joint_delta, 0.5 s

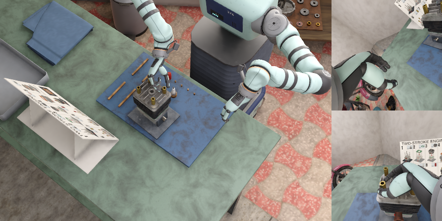R joints 131 52 -108 111 -146 47 -36, 576 29 241, 23 73 -64, 95 -30 0, 13, tips 13 22 104, 13 57 105, 6 37 62. L joints 78 82 -30 105 117 -105 64, 538 306 286, 0 1 -100, -99 17 0, 34, tips 13 -16 104, 17 -63 105, 4 -63 105. Torso joints 180. Base. Camera 1276 623 1719, -37 -31 -87, -62 79 -2

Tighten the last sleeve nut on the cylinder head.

R500500500500500500500490t500504500i500491500m500500500 L500500500500500500500499t500500500i500500500m500501500 B500500500
